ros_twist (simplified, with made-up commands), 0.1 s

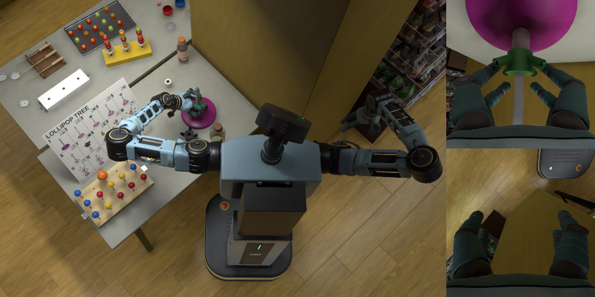R 276 -385 243, 0 0 -100, 0 100 0, 112, tips 19 -66 131, 19 66 131, -19 66 131, -19 -66 131. L 441 247 96, 35 -65 -67, 87 49 -2, 59, tips 18 37 131, 19 -38 131, -19 -25 129, -19 25 129. Base. Camera -493 187 1897, 37 -2 -93, 1 -100 3

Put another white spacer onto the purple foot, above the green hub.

right_twist: {linear: {x: 0.000, y: 0.000, z: 0.000}, angular: {x: 0.00, y: 0.00, z: 0.00}}
right_gripper: {position: 0.112}
right_thumb: {thumb_x: 0.000, thumb_y: 0.000, thumb_z: 0.000}
right_index: {index_x: 0.000, index_y: 0.000, index_z: 0.000}
right_middle: {middle_x: 0.000, middle_y: 0.000, middle_z: 0.000}
right_ring: {ring_x: 0.000, ring_y: 0.000, ring_z: 0.000}
left_twist: {linear: {x: -0.003, y: 0.000, z: 0.006}, angular: {x: 0.00, y: 0.00, z: 0.00}}
left_gripper: {position: 0.056}
left_thumb: {thumb_x: 0.000, thumb_y: 0.000, thumb_z: 0.000}
left_index: {index_x: 0.000, index_y: 0.000, index_z: 0.000}
left_middle: {middle_x: 0.000, middle_y: 0.000, middle_z: 0.000}
left_ring: {ring_x: 0.000, ring_y: 0.000, ring_z: 0.000}
cmd_vel: {linear: {x: 0.000, y: 0.000}, angular: {z: 0.00}}
